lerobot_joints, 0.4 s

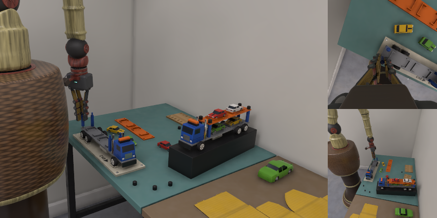R joints -19 12 65 99 -6 1 7, 379 119 95, 6 2 -100, 30 -95 0, 11. Torso joints 399. Base. Camera -354 -944 573, 72 62 -33, 66 -75 4
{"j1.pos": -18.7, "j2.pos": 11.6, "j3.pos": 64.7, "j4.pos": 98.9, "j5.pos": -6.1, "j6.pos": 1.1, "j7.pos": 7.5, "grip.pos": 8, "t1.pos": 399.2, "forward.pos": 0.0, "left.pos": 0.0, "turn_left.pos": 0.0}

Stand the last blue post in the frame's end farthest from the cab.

{"j1.pos": -18.8, "j2.pos": 11.3, "j3.pos": 67.0, "j4.pos": 96.7, "j5.pos": -7.3, "j6.pos": 1.3, "j7.pos": 8.7, "grip.pos": 0, "t1.pos": 399.2, "forward.pos": 0.0, "left.pos": 0.0, "turn_left.pos": 0.0}
